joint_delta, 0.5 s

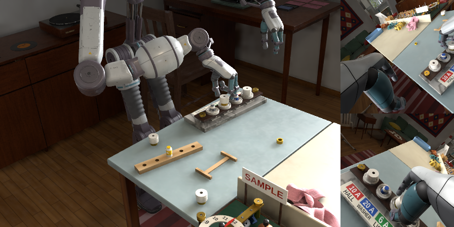R joints 42 35 -61 123 12 -84 58, 529 -19 870, 1 -1 -100, 99 17 1, 26, tips 21 25 153, 22 90 155, 8 54 90. L joints 60 75 -68 129 48 -52 42, 536 278 982, -1 -1 -100, -94 35 0, 32, tips 21 -21 153, 22 -94 154, 9 -54 92. Torso joints 550. Base. Camera 1503 -1176 1673, -65 57 -51, 68 73 -6

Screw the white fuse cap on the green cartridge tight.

R484572521526527542494499t500500500i500497500m500500503 L499501500500500502500501t500500500i500499500m500500499 B500500500
